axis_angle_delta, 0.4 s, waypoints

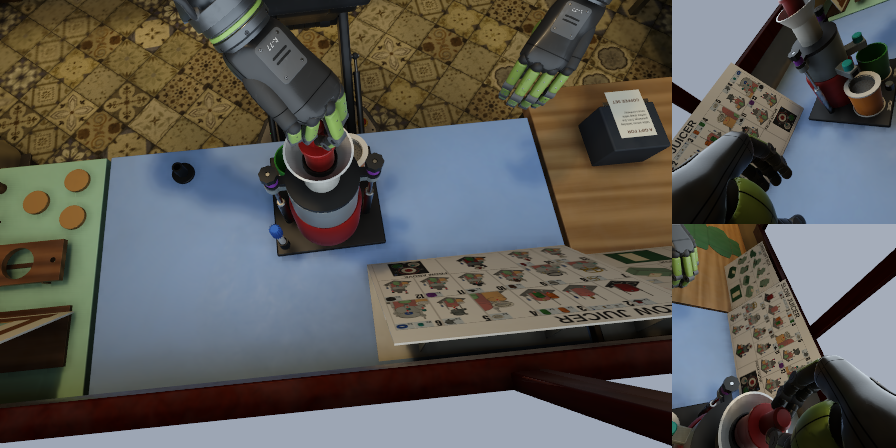R 478 -2 1132, 1 2 -100, 68 74 2, 16, tips 15 30 124, 23 62 125, 5 61 125, -10 43 56, -22 42 51. L 366 340 1012, 0 0 -100, -76 65 0, 39, tips 15 -20 125, 21 -73 126, 4 -74 125, -12 -74 121, -28 -76 109. Base. Camera 722 1 1513, -29 2 -96, 13 99 -2

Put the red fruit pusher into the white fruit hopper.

right position: 0.0 0.0 -2.4; rotation: -0.60 0.80 0.00 0.6; gripper: 0.1; thumb: 0.1 1.6 -0.5; index: -0.2 -1.0 -0.4; middle: 0.1 -0.8 -0.3; ring: 0.0 0.0 0.0; little: 0.1 -0.1 0.1
left position: 0.0 0.0 0.0; thumb: 0.1 0.0 0.0; index: 0.0 0.0 0.0; middle: 0.0 -0.1 0.1; ring: 0.0 0.1 0.0; little: 0.0 0.0 0.0
base: 0.0 0.0 0.0
